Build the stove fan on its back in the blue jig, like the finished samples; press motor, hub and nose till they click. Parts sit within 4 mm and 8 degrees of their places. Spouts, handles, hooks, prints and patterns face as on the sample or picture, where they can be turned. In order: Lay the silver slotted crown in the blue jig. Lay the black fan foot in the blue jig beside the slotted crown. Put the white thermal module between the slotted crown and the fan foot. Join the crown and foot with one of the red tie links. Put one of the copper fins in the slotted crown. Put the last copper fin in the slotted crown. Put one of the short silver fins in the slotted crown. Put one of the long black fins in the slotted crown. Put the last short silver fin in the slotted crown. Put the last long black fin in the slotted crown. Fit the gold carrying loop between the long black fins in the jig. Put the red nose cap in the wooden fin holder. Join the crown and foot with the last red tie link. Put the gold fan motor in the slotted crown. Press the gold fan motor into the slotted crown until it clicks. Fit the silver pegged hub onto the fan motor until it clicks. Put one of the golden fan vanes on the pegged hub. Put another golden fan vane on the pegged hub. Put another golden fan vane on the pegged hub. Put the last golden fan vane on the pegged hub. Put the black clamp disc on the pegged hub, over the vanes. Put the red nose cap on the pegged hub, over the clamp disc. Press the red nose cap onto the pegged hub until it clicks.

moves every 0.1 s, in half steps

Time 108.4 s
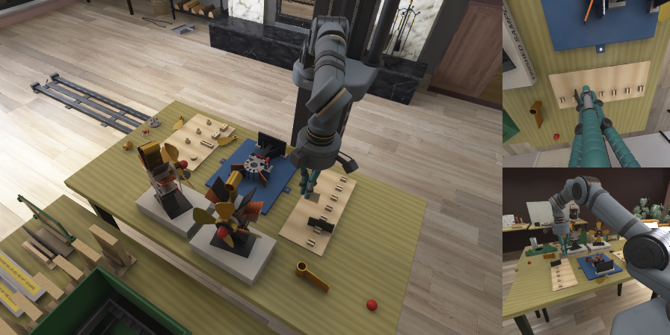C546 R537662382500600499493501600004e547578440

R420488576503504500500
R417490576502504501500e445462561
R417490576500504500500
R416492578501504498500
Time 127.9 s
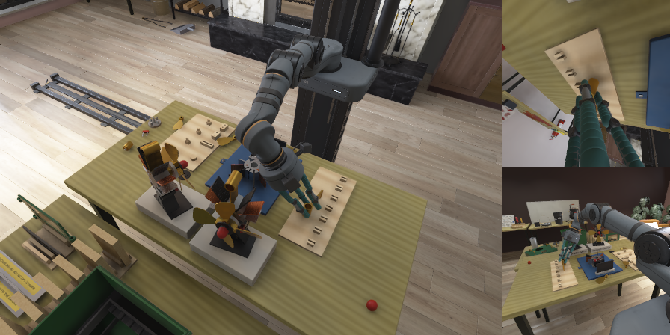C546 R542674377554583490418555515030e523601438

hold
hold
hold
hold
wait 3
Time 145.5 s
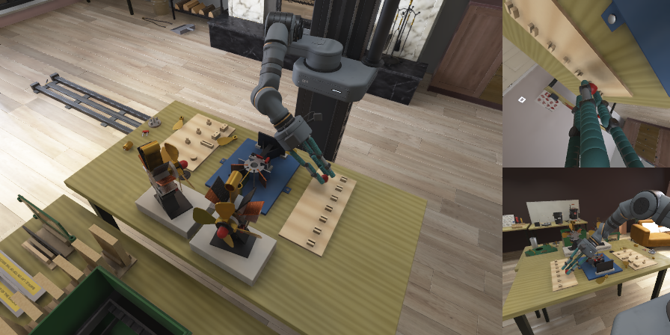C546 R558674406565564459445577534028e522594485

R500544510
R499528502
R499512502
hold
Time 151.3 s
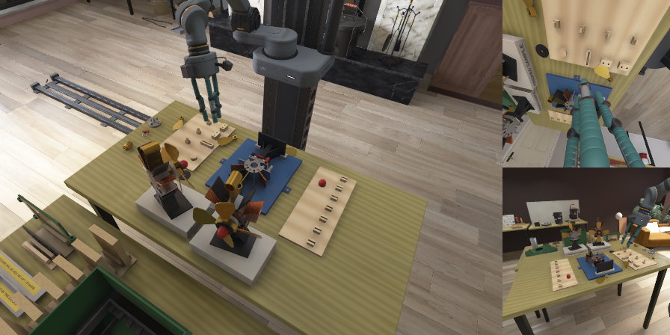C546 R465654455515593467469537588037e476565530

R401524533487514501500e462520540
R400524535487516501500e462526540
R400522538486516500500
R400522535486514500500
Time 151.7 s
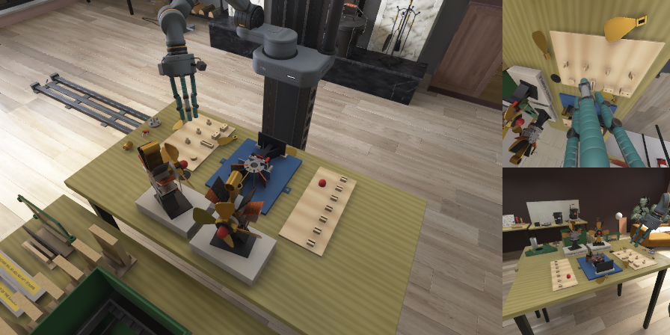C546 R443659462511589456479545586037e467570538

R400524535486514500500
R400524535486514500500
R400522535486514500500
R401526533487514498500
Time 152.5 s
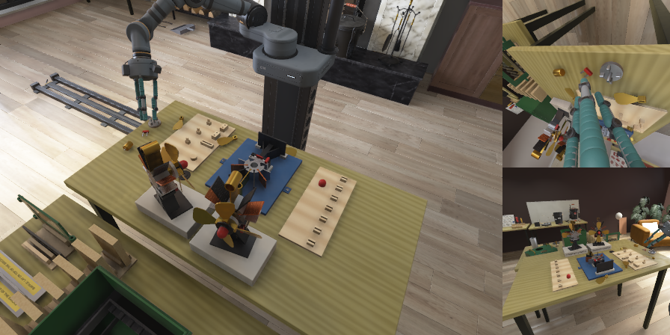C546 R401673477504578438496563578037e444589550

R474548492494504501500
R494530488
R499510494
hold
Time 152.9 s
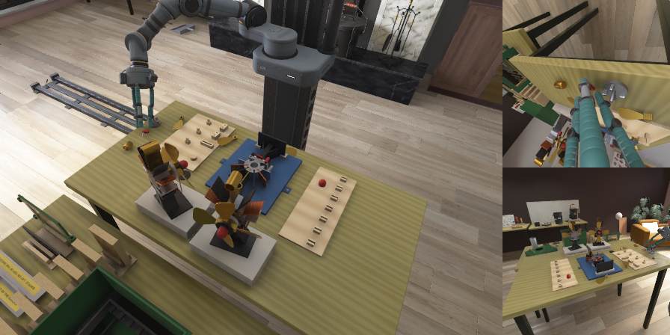C546 R398679475503576436497564576037e441595549

hold
hold
hold
R503500500
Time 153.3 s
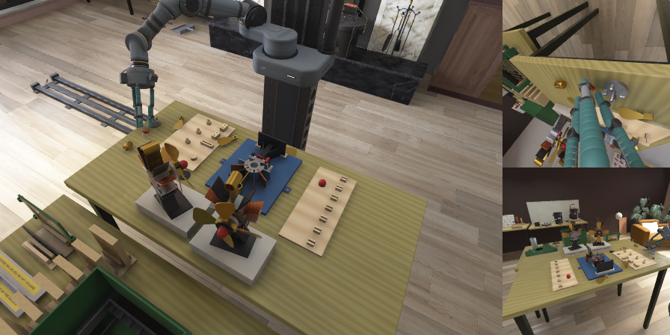C546 R398679475502577436497564576037e441595549

hold
hold
hold
R502504494500494500500
R502510490500490500500
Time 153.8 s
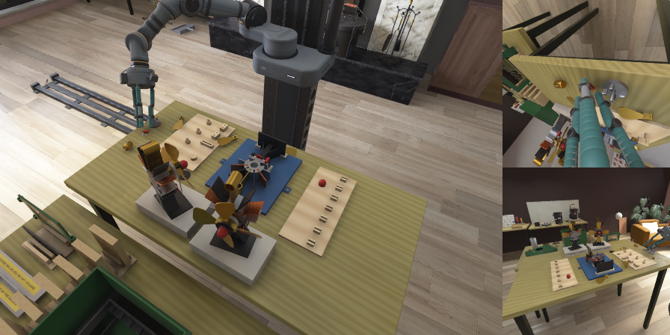C546 R398680475503576436496564576037e441595548

R501516484500492500500
R501518484500496500500
R502512490500498500500
hold
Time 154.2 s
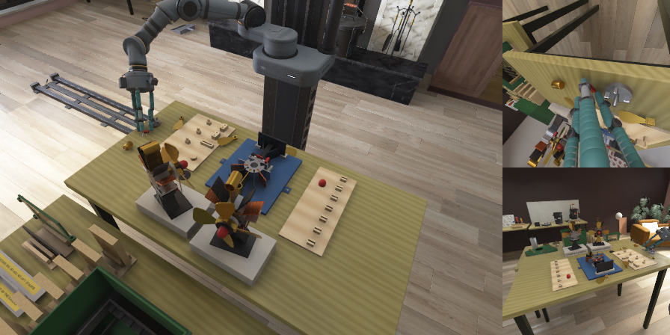C546 R399682473506576436493564576037e439598546

hold
R502506494
R502504494
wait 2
R502504494500498500480
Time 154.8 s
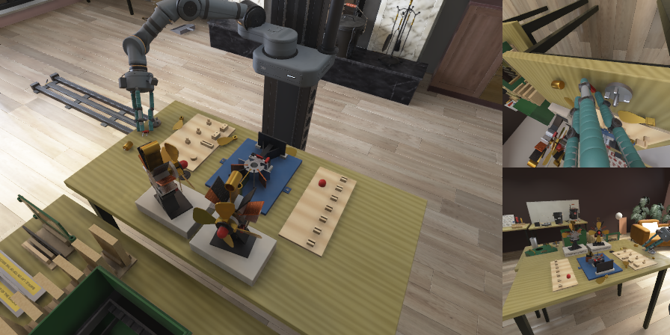C546 R399682473506577436493564577037e439598546

R502506494
hold
R500502497
hold
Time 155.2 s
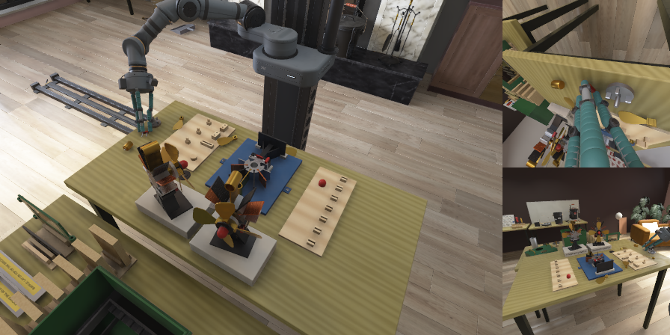C546 R399682472506577436492564576028e439598545

hold
hold
hold
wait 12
R512476496502506494500
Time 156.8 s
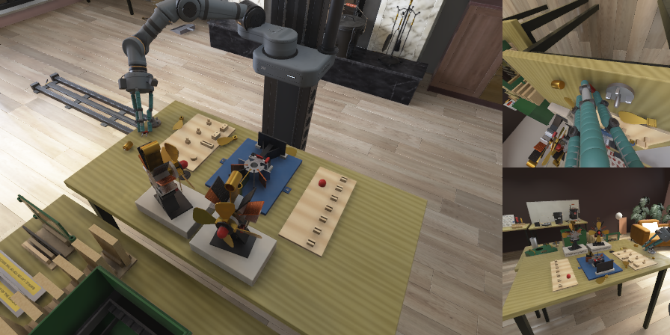C546 R399682472506577436492564576028e439598546

R527454490503512485500
R555452477507522469500
R580466466511532454500
R592478459515538447500
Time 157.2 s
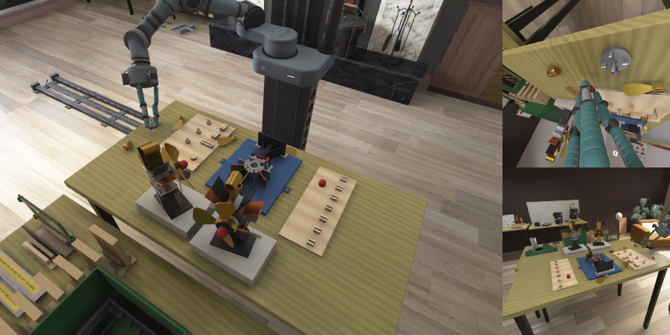C546 R410673467513578438519559578028e444589542

R595482462517540444500
R597484463519540445500e527478468
R595484462521540446500
R597484463522540447500
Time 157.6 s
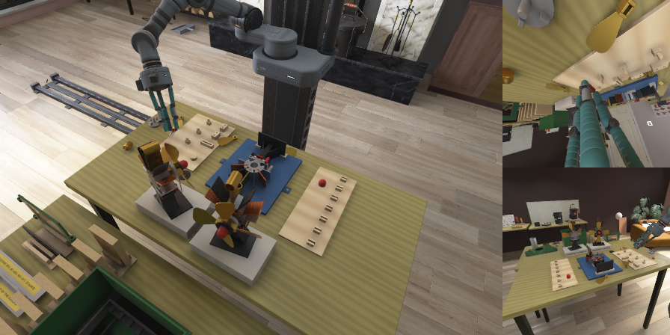C546 R431670459527578443562531572028e449583535

R595484462525540447500
R595484462527540448500
R594484463530540450500
R595484462532540451500
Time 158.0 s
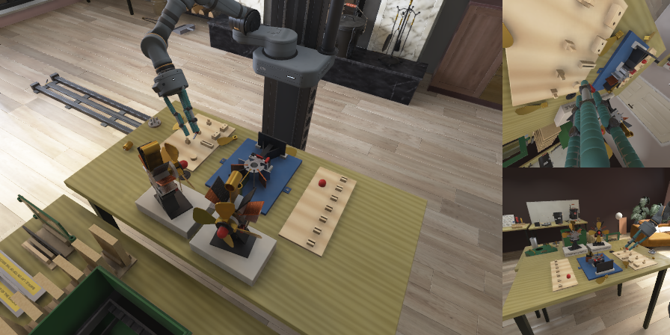C546 R452666451540576448586489550028e455578526

R595484462532540451500
R595484462533538452500
R594484463536538452500e524500458
R592484462538536453500
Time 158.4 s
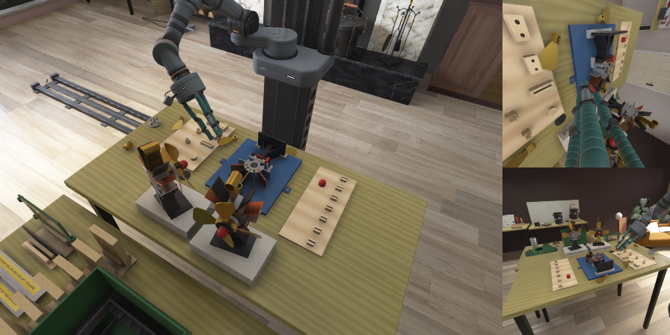C546 R473663442552572453584449516028e461576517

R594486463539536454500
R592496462540536457500
R586508465538532460500
R560526476527522472500
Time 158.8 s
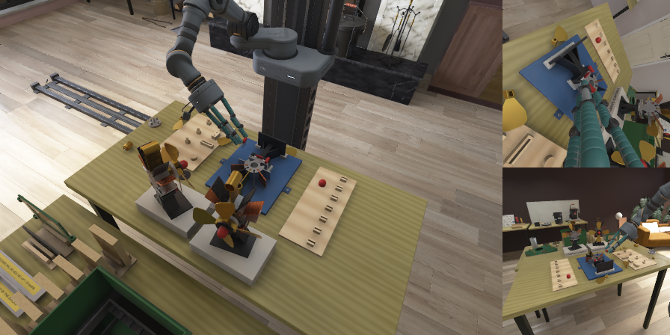C546 R493662434563566459562425477028e466576506

R532538489516512484500
R511528495
R501510498501502498500
hold
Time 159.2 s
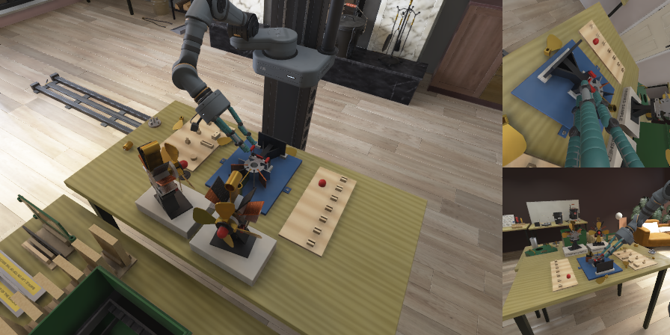C546 R497667432566564460555423468028e467580501

hold
hold
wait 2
R497500500
hold
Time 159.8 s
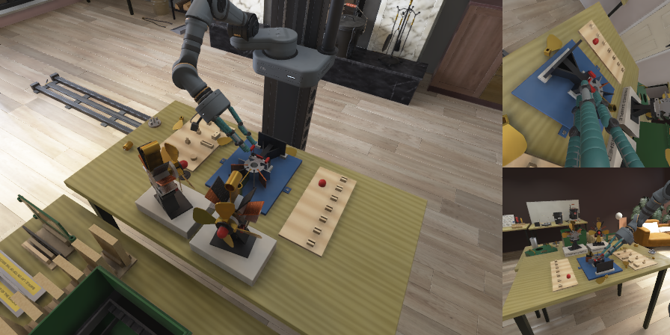C546 R497667432566564460555423468028e467580501

hold
hold
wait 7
R503502500497504500500
R503506500496508499500
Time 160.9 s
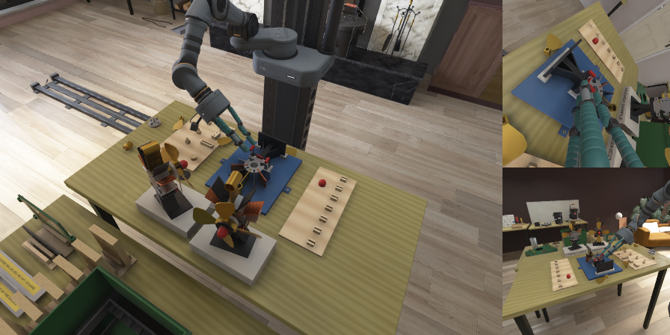C546 R497667432565563458555423468028e467580502

R502506501496510499500
R502506501497508500500
R502508501
R500508500
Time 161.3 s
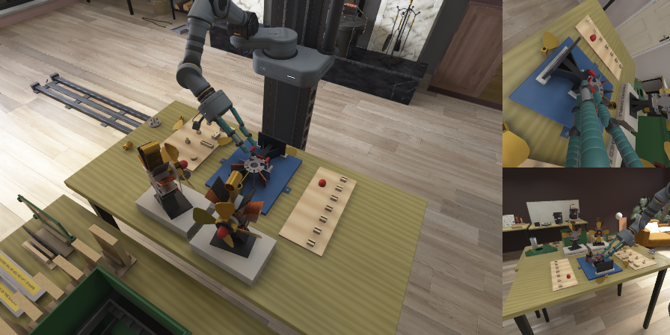C546 R497669432563563453553422467028e468580504

hold
R500502500
hold
R500500500
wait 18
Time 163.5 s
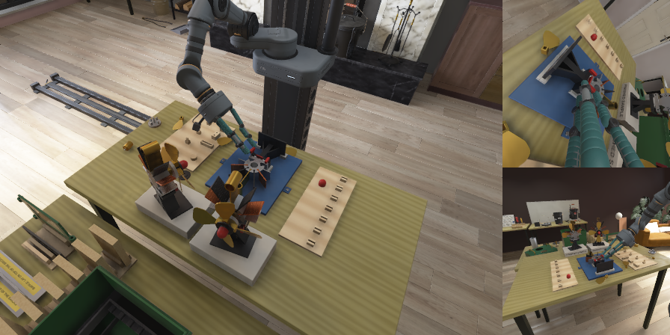C546 R497670432563563454553422467028e468580503

R500510500
R500520500
R500520500
R500514500e498514499
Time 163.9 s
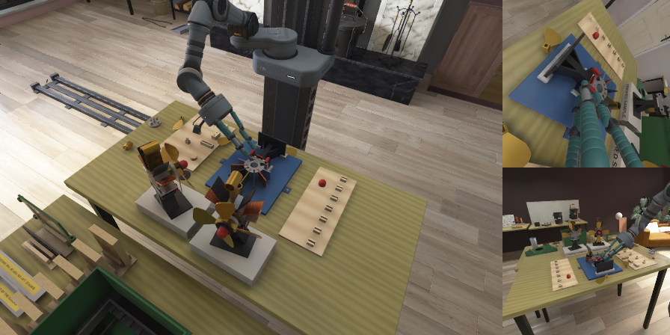C546 R497673432563563454553422467028e467582502

Re500508503
hold
R500500500
hold
hold
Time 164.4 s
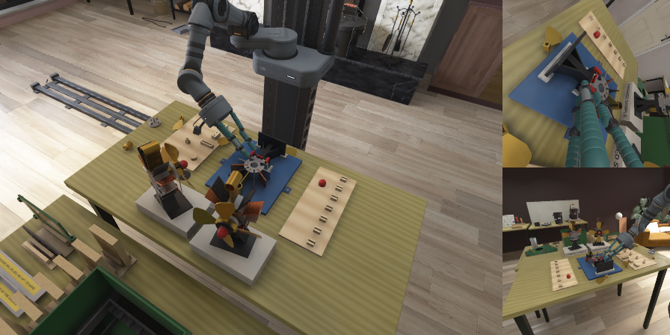C546 R497673432563563454553422467028e467583503

hold
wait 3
R500500500500500500512
hold
hold
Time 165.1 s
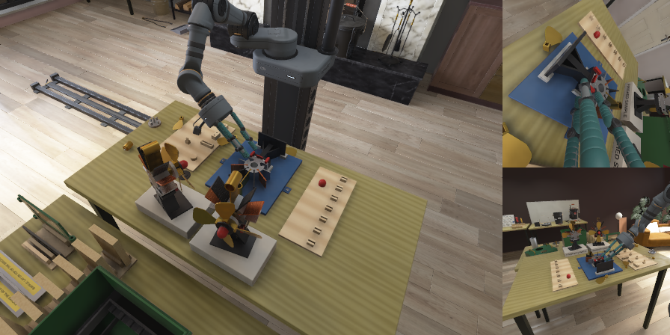C546 R497673432563563454553422467039e467583503

hold
hold
hold
R489476502502500501500
R472456505504502505500
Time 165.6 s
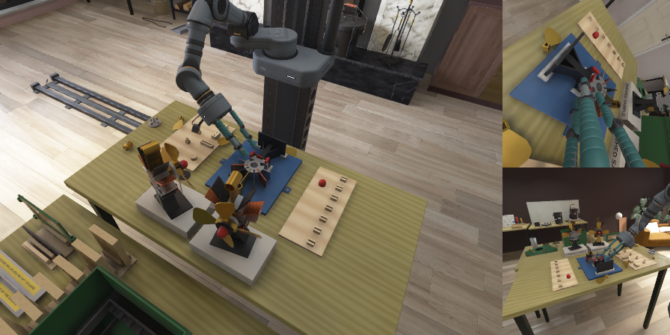C546 R495670432562564454554423466040e467582503

R442460510508504510500
R411480516511506515500
R395494517512508518500
R393500517513508519504
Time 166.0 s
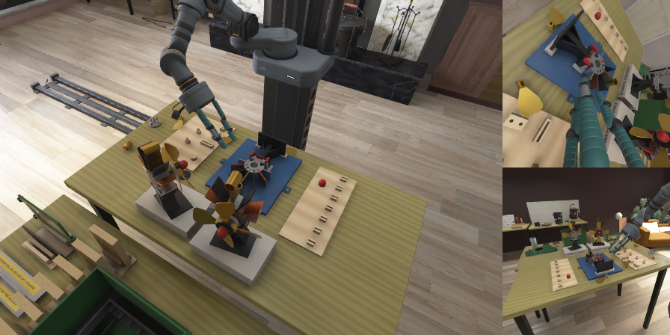C546 R476666436552574457560432457040e463576508

R393502517513508519500
R394502516512508521500e477502508
R393502517512510521500e477506508
R391502519512510521500
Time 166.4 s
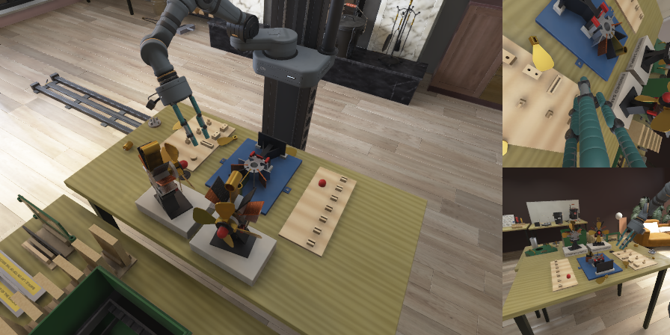C546 R453666440538584461566446447044e458576510

R393502517512510521500
R394502516511510520500
R394502516509510521500
R393502517511508522500
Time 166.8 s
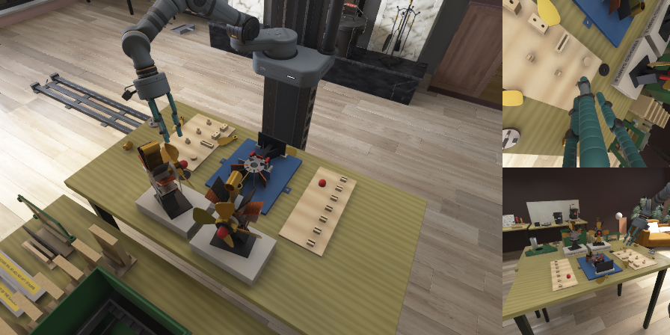C546 R429666444522592466569461439044e452578509

R393500517509510521500
R394502516509510521500
R394504516509510521500
R395506514509510521500
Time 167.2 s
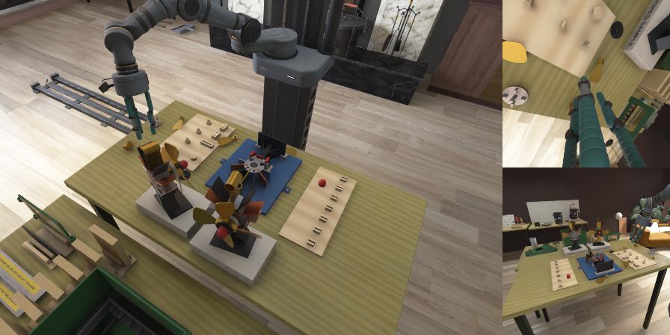C546 R406667448506596473569476431044e447583507

R399516512508510520500
R409526507506508519500
R437538500504506515500
R467542491
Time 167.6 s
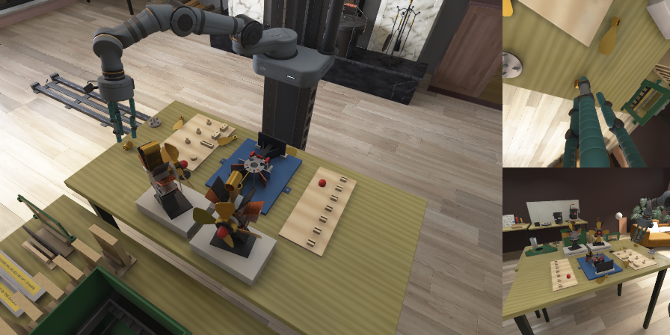C546 R389673450494597477567487427044e441594503

R487528491
hold
hold
hold
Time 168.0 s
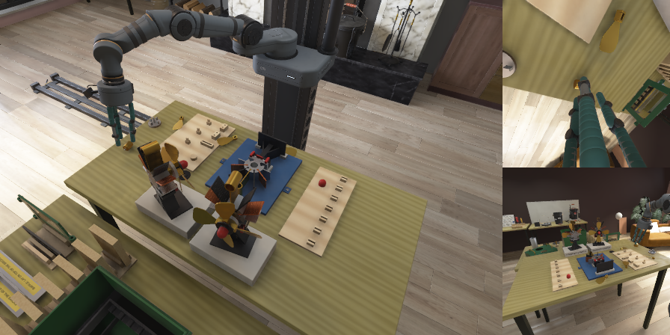C546 R388675449493597477567487427044e441597501

hold
R501514498502496501500
R504528498502494501500e497516500
R503534495500496500500
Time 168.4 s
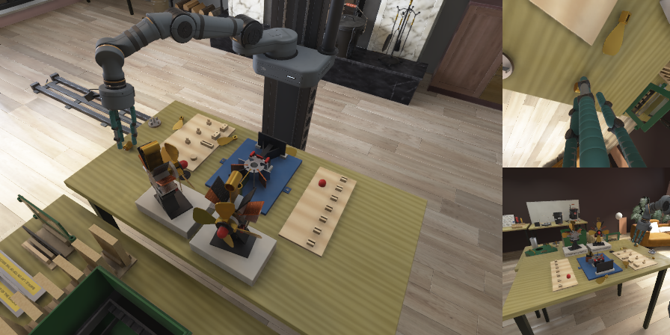C546 R389679449493597477569488428044e440598501

R499530494
R498518496
hold
hold
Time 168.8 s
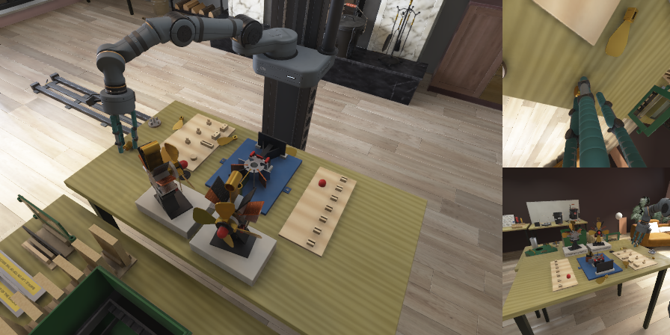C546 R389682448493597477569488429044e440601501

R500498500
R501500498500500500473
hold
R500502500
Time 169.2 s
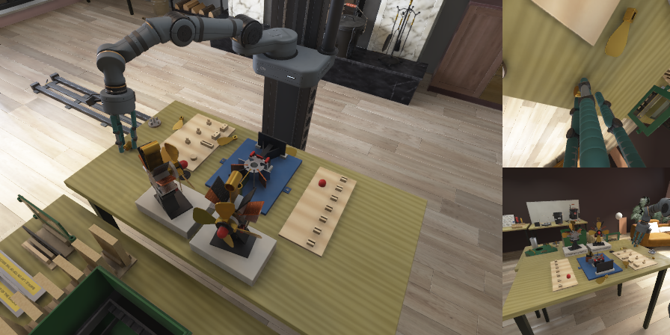C546 R389682448493597477569488429035e440601501

hold
R500498500
R500498500
hold
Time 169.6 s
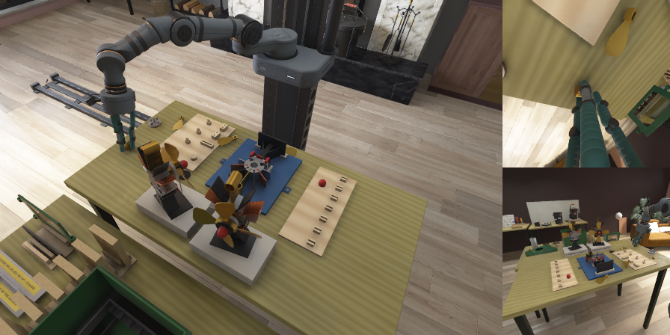C546 R389682448493597477569488429027e440601501

hold
R505484503500492500500
R513468509500484500500
R529472521503468500500
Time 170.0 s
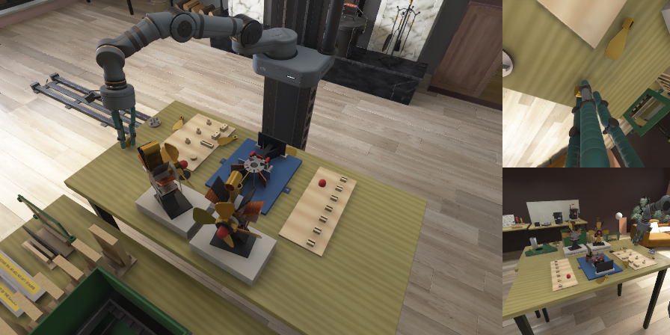C546 R390678450495597477575488435027e440598502

R541484529503452500500
R546494532501446498500
R548496533501444498500
R548498533500444497500
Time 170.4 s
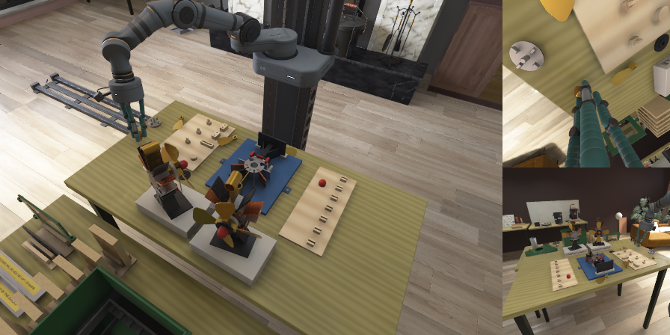C546 R401677456504597477595489471027e442590508

R545502529500450497500
R533514523500462497500
R520524514498476499500
R508526506e495512507
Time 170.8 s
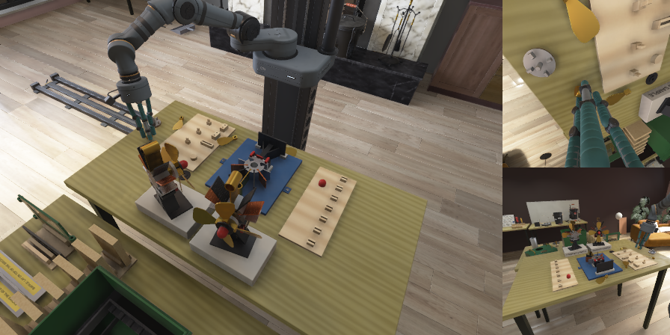C546 R407680460510597478599488495027e442588511

R502520501500498500500e496514502
R500510500e497510500
hold
R500500500500500500500
hold
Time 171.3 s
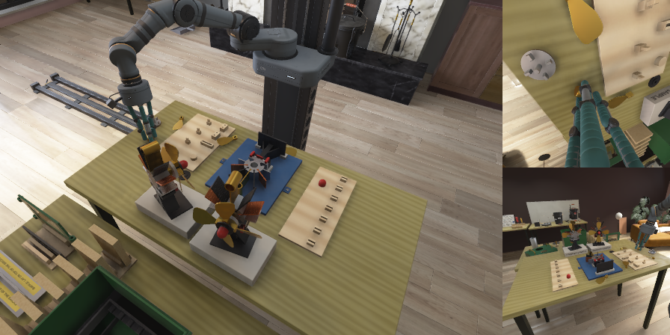C546 R407682460511597478599488495027e442590512

R500500500500500500512
hold
hold
hold
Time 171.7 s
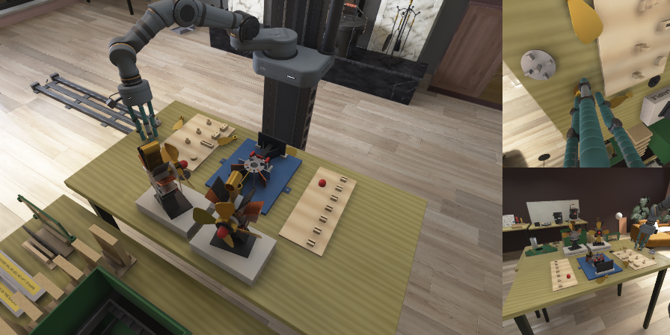C546 R407682460511597478599488495039e442590512

hold
hold
hold
R501480498506500502500
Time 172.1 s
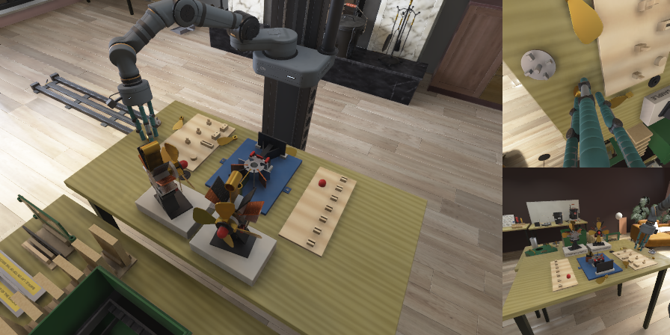C546 R407682460511597478599488495039e442590512

R502462497513500506500
R505468489525500513500
R508484486535500517500
R507496483538500519500
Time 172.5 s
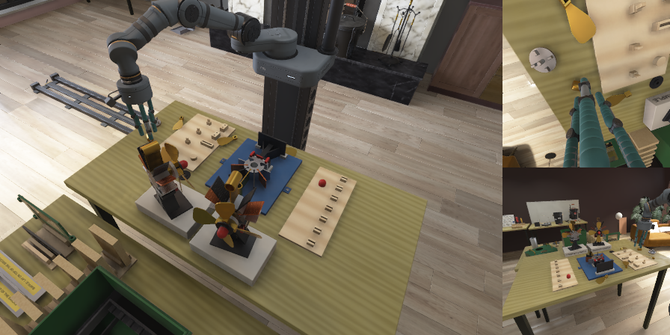C546 R408676459503600495600497494039e447588502

R505502486538500519500
R504506491532500517500
R502512494522500513500
R501510498
